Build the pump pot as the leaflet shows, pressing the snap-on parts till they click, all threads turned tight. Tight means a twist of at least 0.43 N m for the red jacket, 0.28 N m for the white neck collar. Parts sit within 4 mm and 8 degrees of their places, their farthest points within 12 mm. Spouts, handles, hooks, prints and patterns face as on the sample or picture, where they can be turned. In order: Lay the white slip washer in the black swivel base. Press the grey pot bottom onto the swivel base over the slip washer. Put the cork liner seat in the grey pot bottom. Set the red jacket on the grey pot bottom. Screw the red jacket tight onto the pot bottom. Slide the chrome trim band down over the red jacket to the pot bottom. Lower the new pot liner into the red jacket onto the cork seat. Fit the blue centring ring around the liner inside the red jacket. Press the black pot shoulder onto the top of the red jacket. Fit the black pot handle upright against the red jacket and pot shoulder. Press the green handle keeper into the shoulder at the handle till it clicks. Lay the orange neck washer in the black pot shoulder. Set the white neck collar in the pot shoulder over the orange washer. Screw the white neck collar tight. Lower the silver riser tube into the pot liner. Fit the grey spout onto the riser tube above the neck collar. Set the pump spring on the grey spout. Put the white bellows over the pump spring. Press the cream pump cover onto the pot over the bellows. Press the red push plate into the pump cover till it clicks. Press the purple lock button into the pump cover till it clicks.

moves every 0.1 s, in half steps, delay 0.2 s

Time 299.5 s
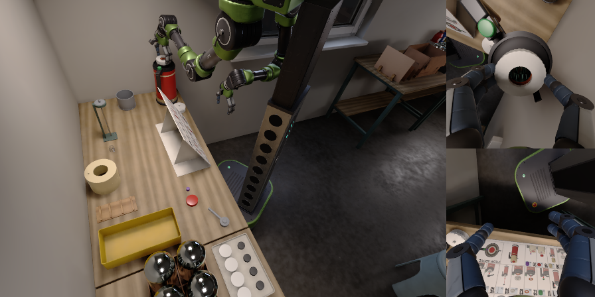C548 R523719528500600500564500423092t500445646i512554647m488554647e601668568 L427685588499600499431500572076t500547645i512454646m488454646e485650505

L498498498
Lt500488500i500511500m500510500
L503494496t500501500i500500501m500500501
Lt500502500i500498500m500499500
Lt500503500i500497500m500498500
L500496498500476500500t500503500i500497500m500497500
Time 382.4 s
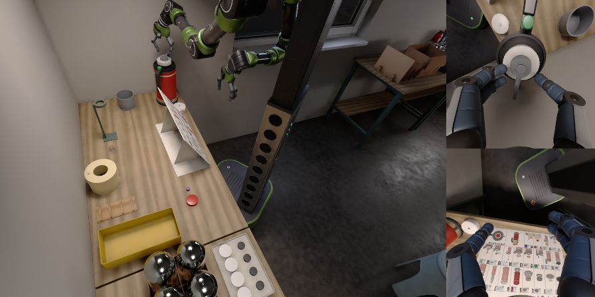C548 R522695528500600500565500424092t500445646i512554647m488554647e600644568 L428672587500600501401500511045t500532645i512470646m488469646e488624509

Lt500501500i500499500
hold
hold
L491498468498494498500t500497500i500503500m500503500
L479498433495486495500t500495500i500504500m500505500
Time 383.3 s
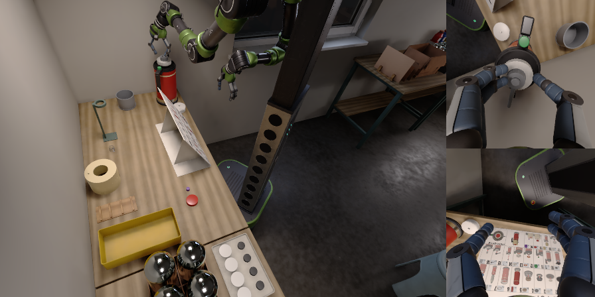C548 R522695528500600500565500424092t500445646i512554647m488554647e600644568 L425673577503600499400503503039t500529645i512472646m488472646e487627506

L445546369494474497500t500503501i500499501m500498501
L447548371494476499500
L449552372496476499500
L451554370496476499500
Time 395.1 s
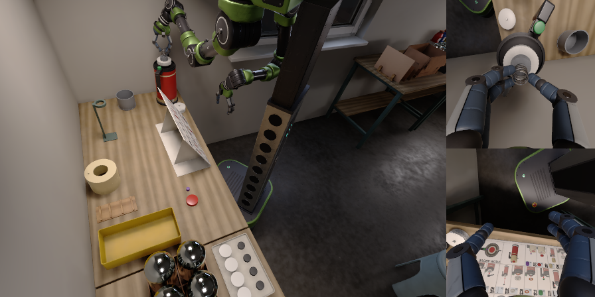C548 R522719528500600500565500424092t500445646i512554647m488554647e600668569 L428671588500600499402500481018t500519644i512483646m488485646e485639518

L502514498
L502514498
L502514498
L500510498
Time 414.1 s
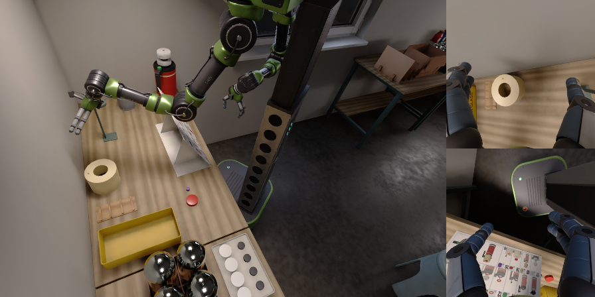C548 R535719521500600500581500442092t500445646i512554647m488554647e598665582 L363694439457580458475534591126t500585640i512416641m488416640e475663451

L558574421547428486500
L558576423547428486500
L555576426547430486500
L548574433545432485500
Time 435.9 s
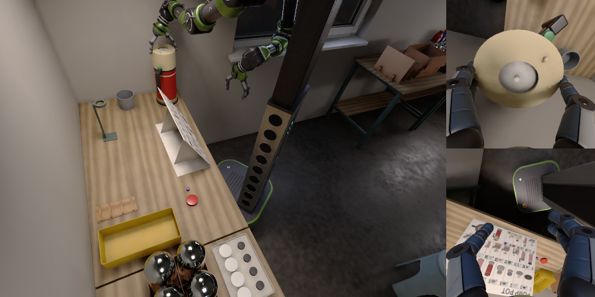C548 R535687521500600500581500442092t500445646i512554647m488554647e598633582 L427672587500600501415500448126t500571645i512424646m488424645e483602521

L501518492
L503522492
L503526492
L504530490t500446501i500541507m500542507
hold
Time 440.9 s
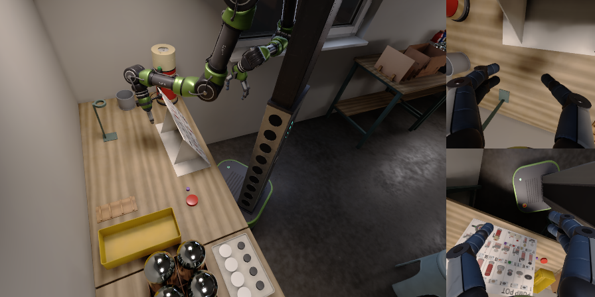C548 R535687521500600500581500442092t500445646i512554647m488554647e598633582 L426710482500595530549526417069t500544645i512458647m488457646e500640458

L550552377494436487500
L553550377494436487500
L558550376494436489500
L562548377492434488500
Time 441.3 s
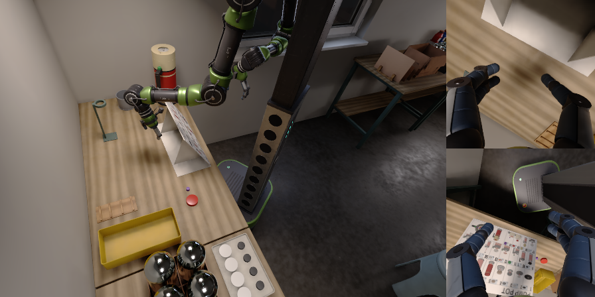C548 R535687521500600500581500442092t500445646i512554647m488554647e598633581 L433720462497596527576520439069t500544645i512458647m488457646e505641453

L565546379492434488500
L571544384492432486500
L578542390492430486500
L586538399492428486500
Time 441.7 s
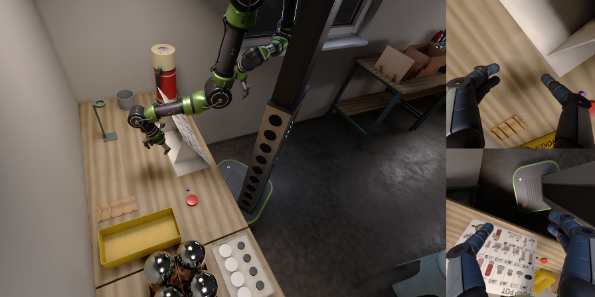C548 R535687521500600500581500442092t500445646i512554647m488554647e598633581 L442727444495597523593513466069t500544645i512458647m488457646e508641451

L593536406493426485500
L596532413493426485500
L599530418493426485500
L599530422493428485500
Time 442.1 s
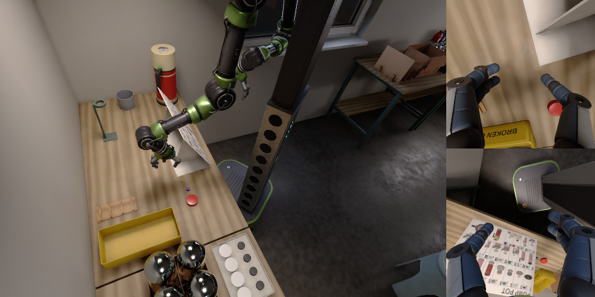C548 R535687521500600500581500442092t500445646i512554647m488554647e598633581 L456735424494598517599504511069t500544645i512458647m488457646e511642448

L598528425490426486500
L594528425490426486500
L589528428490428488500
L577530432490432490500
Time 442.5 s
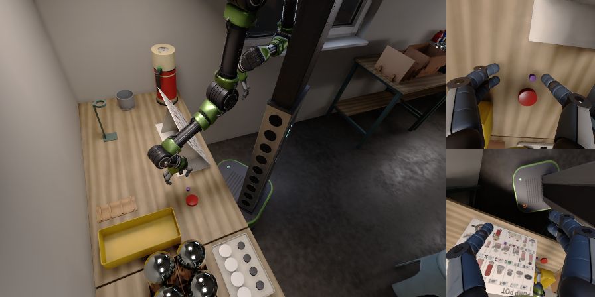C548 R535687521500600500581500442092t500445646i512554647m488554647e598633581 L472740410496599511586497550069t500544645i512458647m488457646e513642447

L563532440489438492500
L543530451489448494500
L525526462490460496500
L512516478494474499500
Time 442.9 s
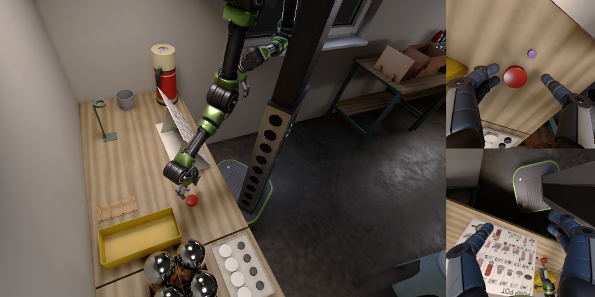C548 R535687521500600500581500442092t500445646i512554647m488554647e598633581 L485745399499600505560497580069t500544645i512458647m488457646e513641442

L504508489496488499500
L502502498
hold
hold
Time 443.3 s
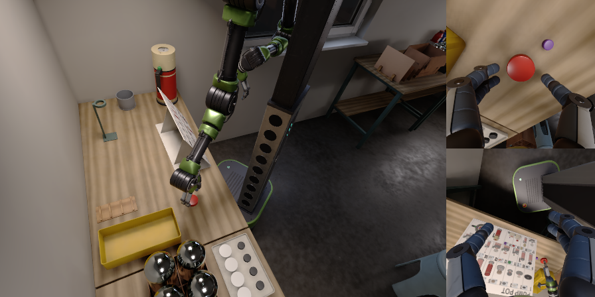C548 R535687521500600500581500442092t500445646i512554647m488554647e598633581 L488748394500600501544499590069t500544645i512458647m488457646e512641439

hold
hold
L499500504
hold
hold
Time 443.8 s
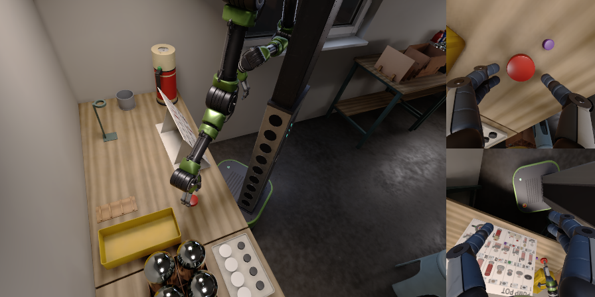C548 R535687521500600500581500442092t500445646i512554647m488554647e598633581 L488748394500600500544500590069t500544645i512458647m488457646e512641439

L502500502
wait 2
L502516498
L504532499
L502540498
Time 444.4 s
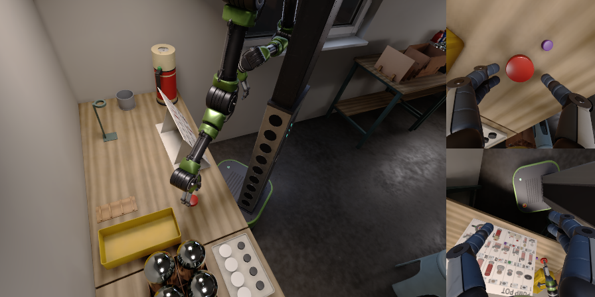C548 R535687521500600500581500442092t500445646i512554647m488554647e598633581 L488749394500600500544500590069t500544645i512458647m488457646e512641439

L502538498
hold
L500512498
hold
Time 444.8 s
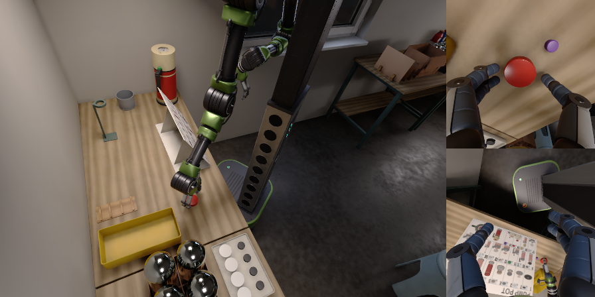C548 R535687521500600500581500442092t500445646i512554647m488554647e598633581 L489754394500600500544499590069t500544645i512458647m488457646e510640434

L500500500
hold
hold
Lt500495500i500505500m500505500
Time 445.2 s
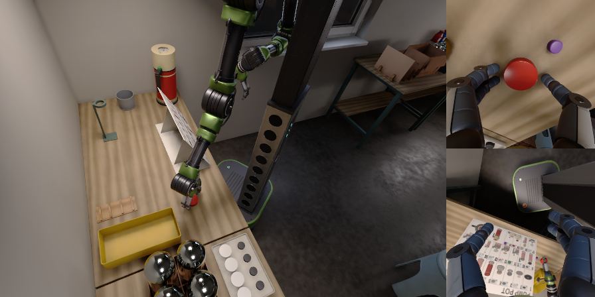C548 R535687521500600500581500442092t500445646i512554647m488554647e598633581 L489756394500600500544500590069t500544645i512458647m488457646e509639432

hold
Lt500495500i500505500m500505500
Lt500495500i500505500m500505500
Lt500495500i500505500m500505500
Lt500495500i500505500m500505500
Lt500495500i500505500m500505500
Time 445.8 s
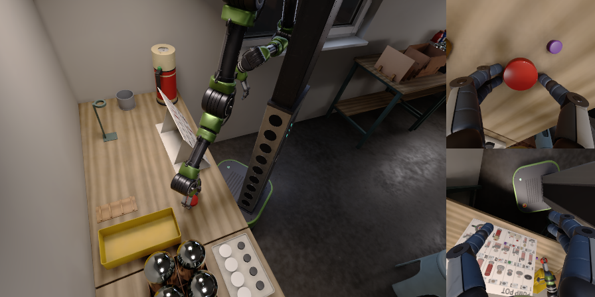C548 R535687521500600500581500442092t500445646i512554647m488554647e598633581 L489756394500600500544500590059t500538646i512463647m488462646e509639432

Lt500499500i500501500m500501500
Lt500496499i500503499m500503499
Lt500491498i500506499m500506499
Lt500488497i500509498m500509498
Lt500489498m500508499
L500484500t500489498i500510499m500509499
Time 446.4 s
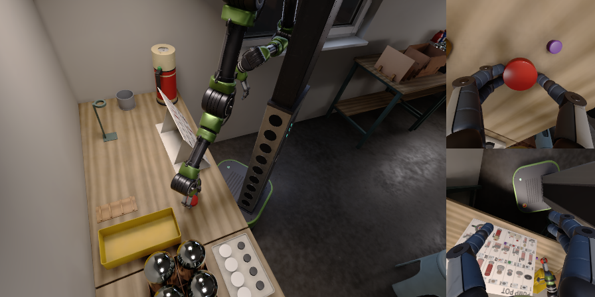C548 R535687521500600500581500442092t500445646i512554647m488554647e598633581 L489756394500600500544500590051t500535645i512466647m488466646e509639432

L500460502
L486438512
L462430530500500498500
L439430548503502496500
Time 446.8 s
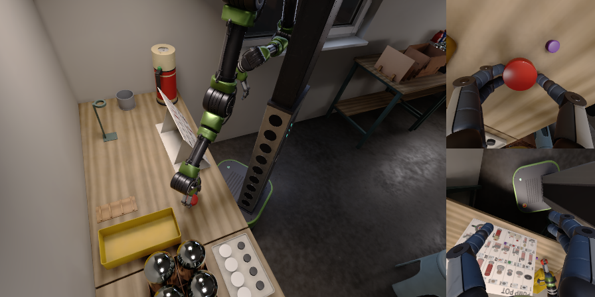C548 R535687520500600500581500442092t500445646i512554647m488554647e598633581 L488753394500600500544500590050t500534645i512466647m488466646e510640434

L417436567
L407440579502504498500
L402444587
L405446593502504502500
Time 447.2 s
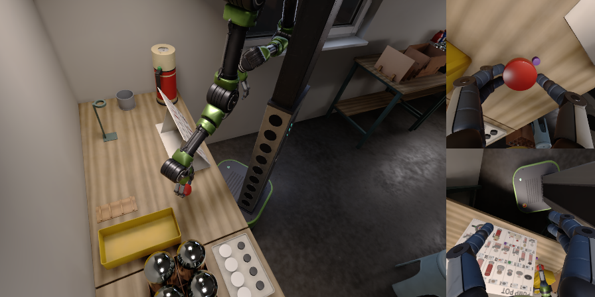C548 R535687521500600500581500442092t500445646i512554647m488554647e598633581 L478741402502600501545498589050t500534645i512466647m488466646e513641444

L408446598502504502500
L415448605502504502500
L418448610500504502500
L426448613502506502500
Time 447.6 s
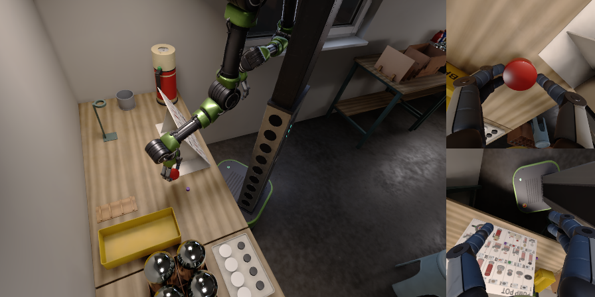C548 R535687521500600500581500442092t500445646i512554647m488554647e598633581 L462732417502600501547498588050t500534645i512466647m488466646e515642449

L431448616502506502500
L435446617
L437444619502504500500
L441440620502506500500
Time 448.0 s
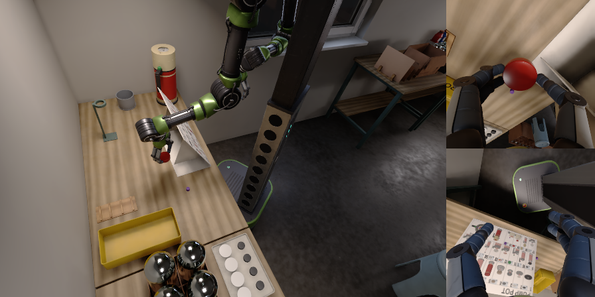C548 R535687521500600500581500442092t500445646i512554647m488554647e598633581 L451725433502600500549499587050t500534645i512466647m488466646e516642451

L443438620502506500500
L445436618502506500500
L447436619502506500500
L449434619
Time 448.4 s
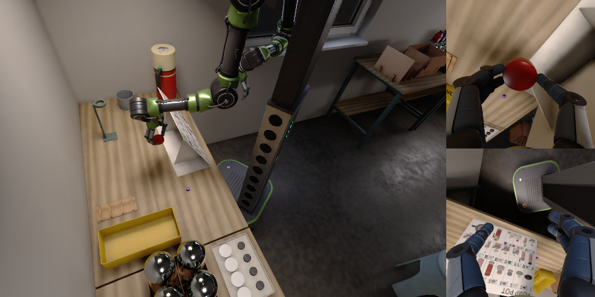C548 R535687521500600500581500442092t500445646i512554647m488554647e598633581 L440714455502600500552499585050t500534645i512467647m488466646e514642452

L453432620502506500500
L455430620
L459430621502506500500
L465432622
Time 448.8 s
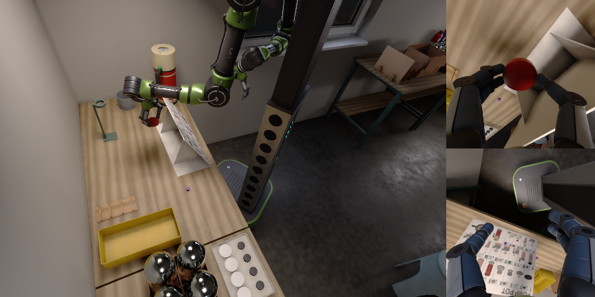C548 R535687521500600500581500442092t500445646i512554647m488554647e598633581 L433705472502600500555499584050t500534645i512467647m488466646e508641453

L469432624502504500500
L474434625502504500500
L478434626502506500500
L484434627
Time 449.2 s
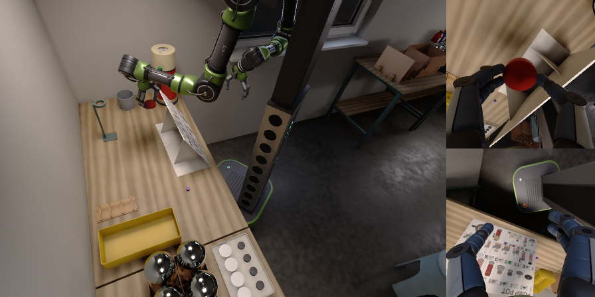C548 R535687521500600500581500442092t500445646i512554647m488554647e598633581 L425693494502600500557499582050t500534645i512467647m488466646e499640457

L488434628500504500500
L492436629500504500500
L494436629500504500500
L496434629502504500500
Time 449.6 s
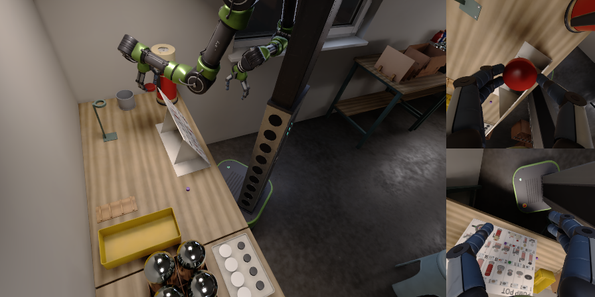C548 R535687521500600500581500442092t500445646i512554647m488554647e598633582 L422682515502600500559499581050t500534645i512467647m488466646e490637465

L498434630502504500500
L500434628
L502434628
L506434629502502500500
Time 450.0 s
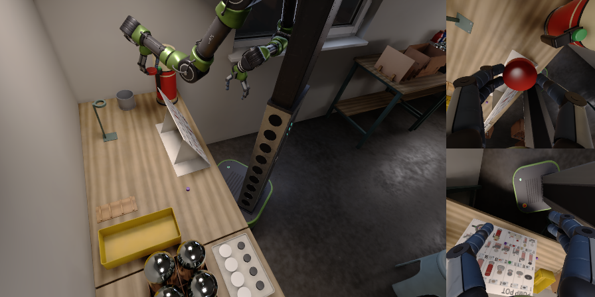C548 R535687521500600500581500442092t500445646i512554647m488554647e598633582 L421672537502600500561499579050t500534645i512467647m488466646e482631476

L510438630
L514446632502502502500
L520458633502502502500
L524478630
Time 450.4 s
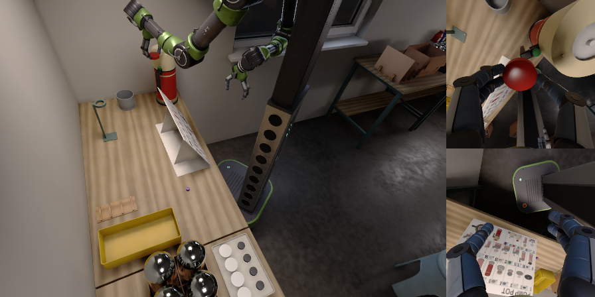C548 R535687521500600500581500442092t500445646i512554647m488554647e598633582 L422662558502600500562499578050t500534645i512467647m488466646e476623488

L530500621
L527518600502500502500
L524530575
L517528545
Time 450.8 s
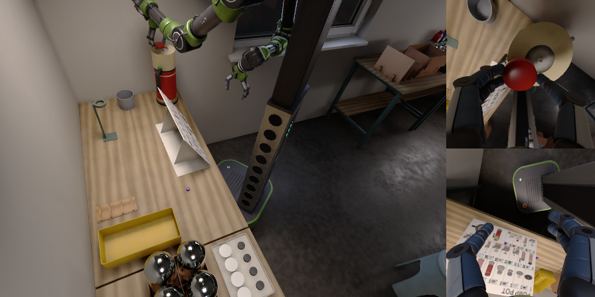C548 R535687521500600500581500442092t500445646i512554647m488554647e598633582 L426659580501600500563500578050t500534645i512467647m488466646e473613502

L510518522502500502500
hold
hold
hold
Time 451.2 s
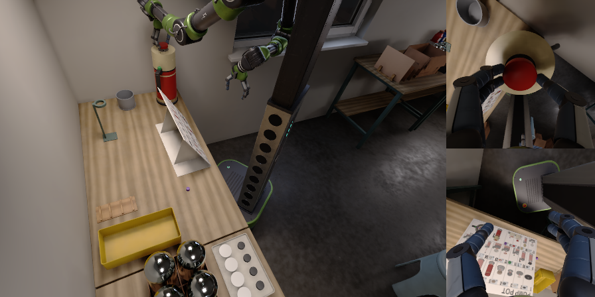C548 R535687521500600500581500442092t500445646i512554647m488554647e598633582 L428663588500600500563500578050t500534645i512467647m488466646e473608508

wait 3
L501496494
hold
hold
L501498496
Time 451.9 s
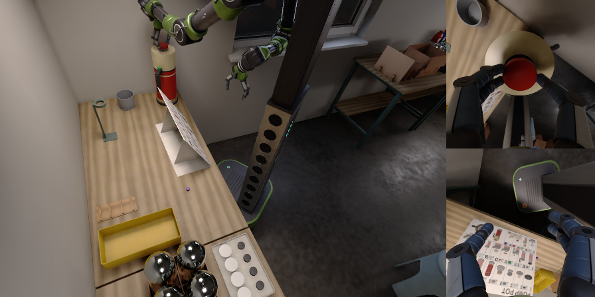C548 R535687521500600500581500442092t500445646i512554647m488554647e598633582 L428663588500600500563500578050t500534645i512467647m488466646e473609508

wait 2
L500500498
L502506500
L502510500
L504512501
